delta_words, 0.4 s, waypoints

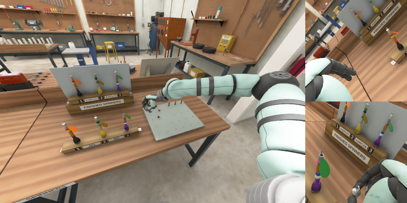R -17 380 389, -32 91 -26, -64 0 77, 3, tips 15 27 90, 16 48 92, 5 38 53. L -459 235 0, 0 100 0, 34 0 -94, 81, tips 13 10 103, 18 -89 104, 3 -90 105. Base. Head -20 32. Camera 553, 3 63 77, 100 -5 0

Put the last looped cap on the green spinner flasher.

R left 73 up 34 near 14 ccw 24 close 3t501504499i501495498m500500500 L right 0 B500500500
